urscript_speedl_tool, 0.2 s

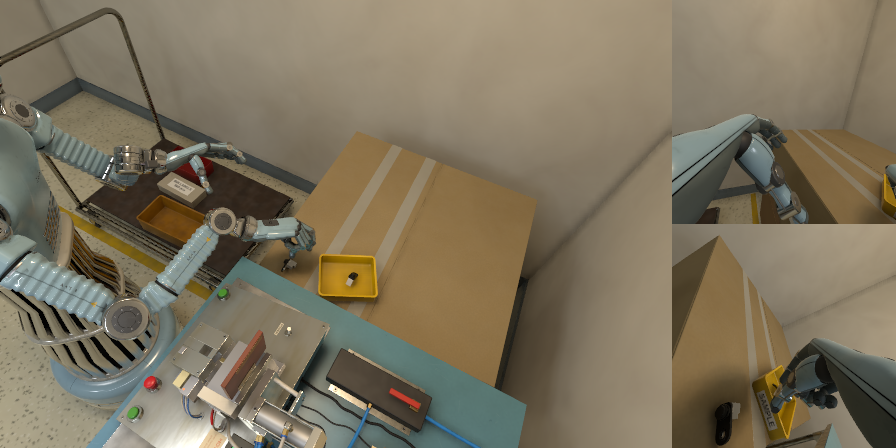R -30 930 604, 31 89 -33, 90 -17 41, 11, tips 17 64 127, 16 114 127, 7 69 81, -9 63 71, -21 61 62. L -254 833 789, 66 65 -37, -58 13 -80, 108, tips 16 -23 126, 25 -155 127, 7 -155 127, -11 -156 122, -28 -156 103. Camera 1820, 6 80 60, 100 -8 0

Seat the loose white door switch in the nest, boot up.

speedl(in_tool([0.080, -0.077, -0.020, 0.06, -0.33, -0.59]), a=5) # right
rq_move(227) # right
set_thumb([0.000, 0.000, 0.000]) # right
set_index([0.000, 0.000, 0.000]) # right
set_middle([0.000, 0.000, 0.000]) # right
set_ring([0.000, 0.000, 0.000]) # right
set_little([0.000, 0.000, 0.000]) # right
speedl(in_tool([0.000, 0.000, 0.000, 0.00, 0.00, 0.00]), a=5) # left
rq_move(0) # left
set_thumb([0.000, 0.000, 0.000]) # left
set_index([0.000, 0.000, 0.000]) # left
set_middle([0.000, 0.000, 0.000]) # left
set_ring([0.000, 0.000, 0.000]) # left
set_little([0.000, 0.000, 0.000]) # left
